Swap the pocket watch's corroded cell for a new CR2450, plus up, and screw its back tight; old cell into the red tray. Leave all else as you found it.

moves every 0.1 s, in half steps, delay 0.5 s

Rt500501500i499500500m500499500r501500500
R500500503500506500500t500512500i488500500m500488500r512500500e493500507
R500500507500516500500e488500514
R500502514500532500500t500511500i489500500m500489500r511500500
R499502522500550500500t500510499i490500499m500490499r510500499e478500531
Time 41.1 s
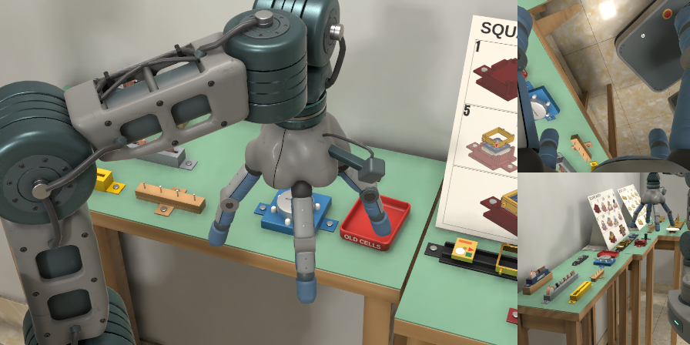C540 R501670426500600500400500497160t500407658i593500658m500593658r407500658e443614393

R501504530500566500500t500511500i489500500m500489500r511500500e465502553
R498504540498578499500t500511500i489500500m500489500r511500500e465502559
R499504546498584499500t500512500i489500500m500489500r511500500e480502552
R498502550498586499500t500511500i489500500m500489500r511500500
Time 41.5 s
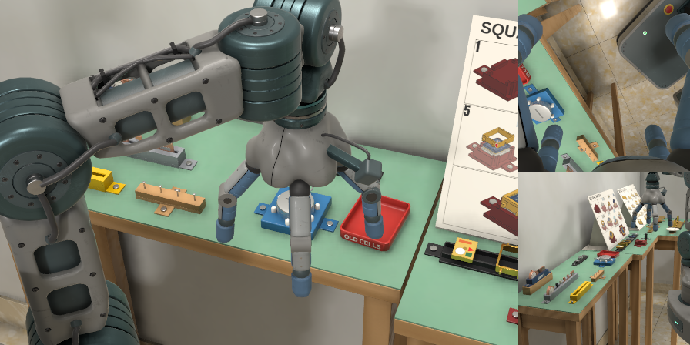C540 R501670428500600500400500510144t500419658i582500658m500582658r418500658e442614395

R499502556498588499500t500511500i489500500m500489500r511500500
R499510556500588500500t500512500i489500500m500489500r511500500
R499514556500586500500t500512500i489500500m500489500r511500500
R501516554500586500500t500512500i488500500m500489500r511500500
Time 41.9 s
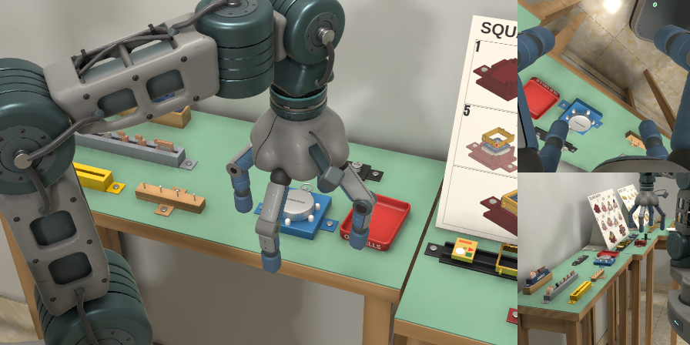C540 R501672436500600500420500560119t500432658i570500658m500570658r430500658e436614406

R501514554501586498500t500512500i488500500m500488500r512500500
R501516554501586498500t500505500i488500500m500488500r512500500
R499516553500586500500t500506500i494500500m500494500r506500500
R501518554500586500500i494500500m500494500r506500500
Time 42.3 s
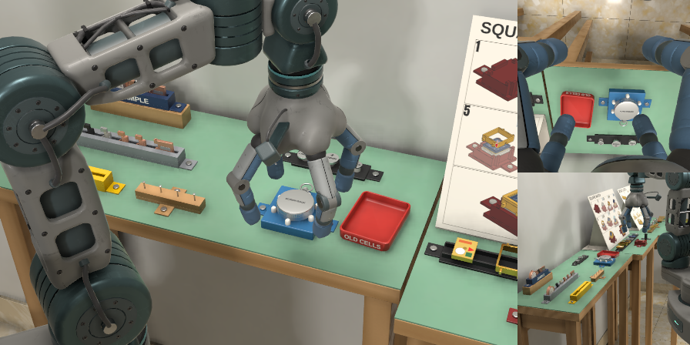C540 R501674447500600500473500596092t500446658i558500658m500558658r442500658e437614415

R500520552500586500500t500505499i495500499m500495499r505500499
R501522550501588498500t500509497i486500496m500486496r514500496
R500526549501588498500t500500499i498500500m500498500r502500500
R500528549500586500500t500498500
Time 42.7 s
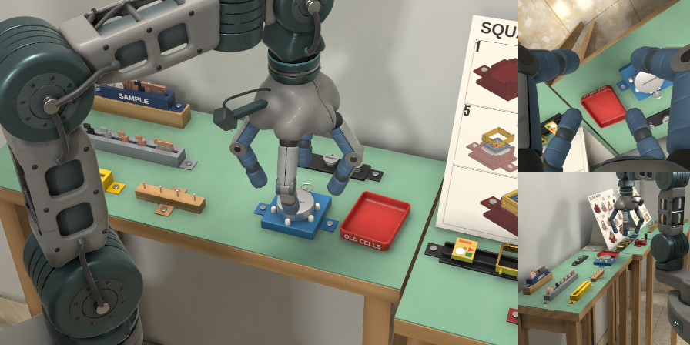C540 R501677459500600500536500593070t500456658i545500658m500545658r455500658e438614424

R500530544500586500500t500495502
R501532540501588498500t500498501
R500534532501588498500m500501500r499500500
R499534526500586500500i501500500
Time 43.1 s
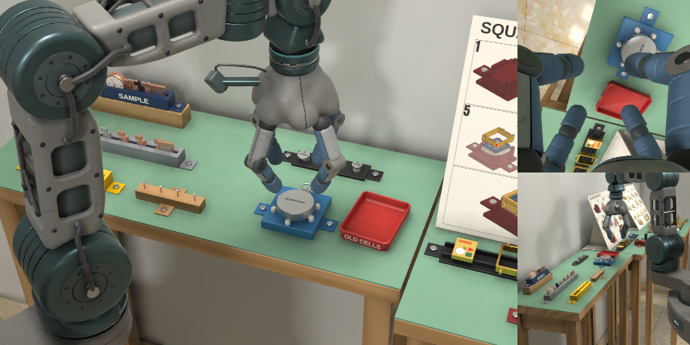C540 R501682470500600500585500552054t500464656i536500656m500536656r464500656e439614433

R500532517500586500500
R499528512501588498500
R500524507501582498500
R499520504500570500500
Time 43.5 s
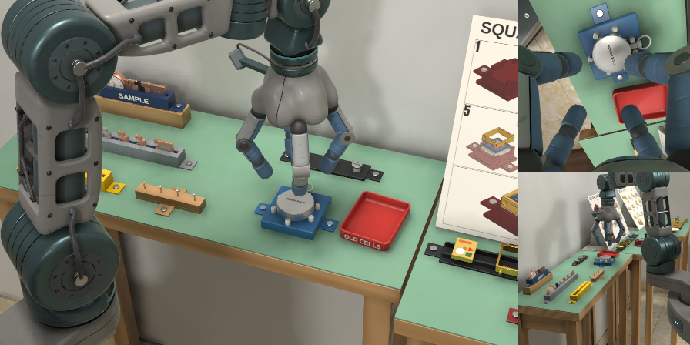C540 R501689479500600500600500490063t500459657i540500658m500541658r459500658e440615441

R500514503500554500500
R500510500500538500500
R500506500500520500500
hold
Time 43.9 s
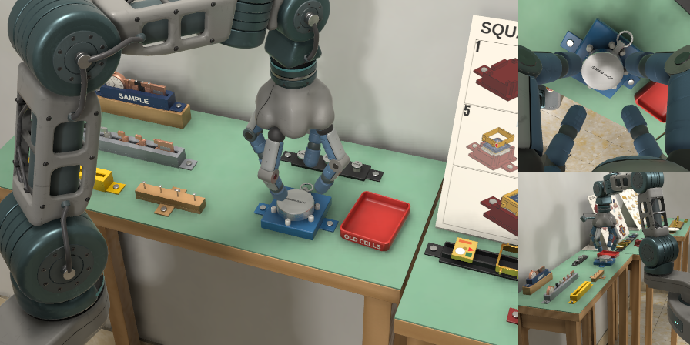C540 R501695481500600500575500433063t500459657i541500658m500541658r459500658e440616445

hold
R500502500500500500500t500501500i498500500m500498500r502500500
R500516500t500502500i495500499m500495499r505500499
R500528500t500509498i486500496m500486496r514500496
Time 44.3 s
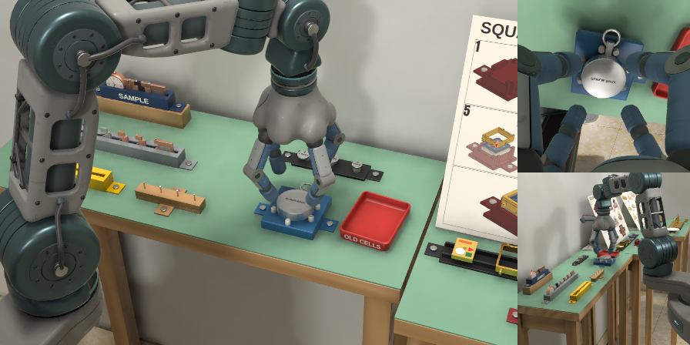C540 R501698482500600500551500414063t500459657i541500658m500541658r459500658e440617447

R498530499t500503500i494500499m500495499r505500499e507500497
R498526499t500509497i487500496m500488496r512500496
R500514500t500497501i506500502m500506502r494500502
hold
Rt500501502i500500503m500501503r499500503
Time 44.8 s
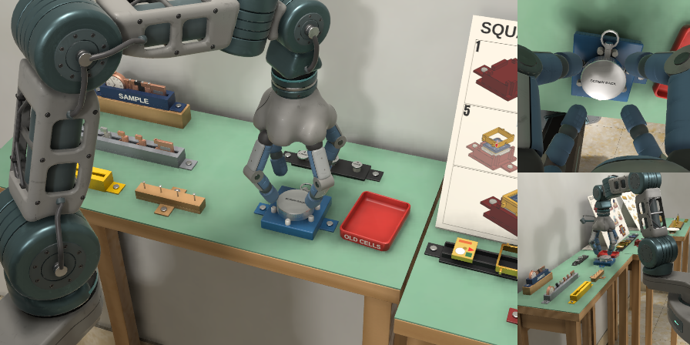C540 R501700482500600500551500414059t500460657i539500657m500538657r462500657e441617447

Rt500503501i497500501m500503502r497500502
R500502500t500504500
Rt500505500i494500500m500502500r498500500
Rt500505500i497500500
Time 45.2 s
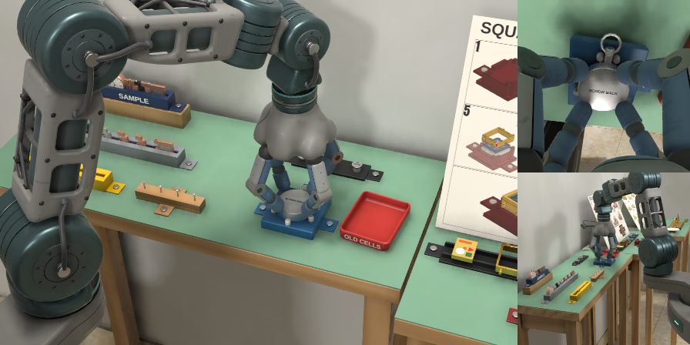C540 R501704482500600500551500414047t500466656i531500656m500532655r468500655e442617447

Rt500505500i499500500
Rt500504498i492500497m500491497r509500497
Rt500504498i490500496m500489497r511500497
Rt500505498i489500496m500488497r511500497
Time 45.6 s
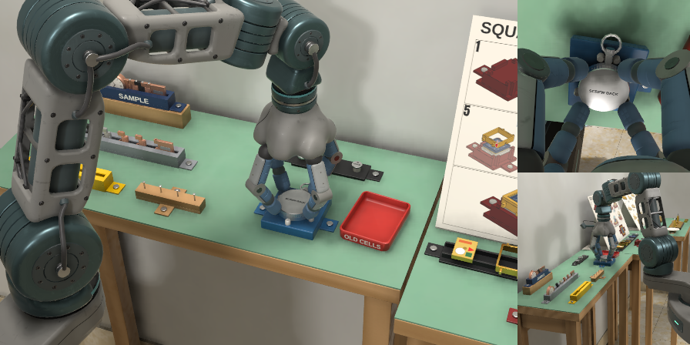C540 R501704482500600500551500414050t500467658i531500658m500536658r464500658e442617447

R500502500m500491498
R499504502
R499506502
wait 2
Rt500502499i495500499m500496499r504500499
R500504500t500500499i501500500m500499500r501500500
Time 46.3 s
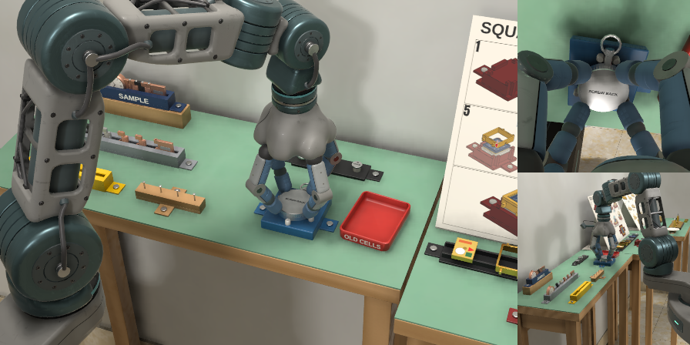C540 R501704482500600500551500414046t500470657i530500658m500535658r465500657e442617447

R500502500t500498500i502500500m500502500r498500500
R500500500t500496500i504500500m500504500r496500500
Rt500493501i508500500m500506500r494500500
Rt500503500i501500500m500501500r499500500
Rt500504500r499500500
R500498500i499500500m500499500
Rr499500500
Rt500505498i491500497m500490497r509500498
Rt500506498i489500496m500489497r511500497
Rt500505498i491500497m500491497r509500498
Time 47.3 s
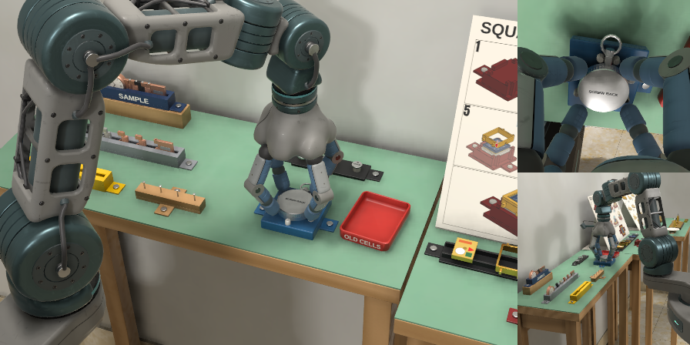C540 R501704482500600500551500414053t500467657i535500658m500539658r461500657e442617447

Ri496500499m500495499r504500499
Rt500503500i497500500m500495499r503500500
R499504502t500503499i496500499m500495499r504500499
R499506502t500504499i495500498m500493498r506500498
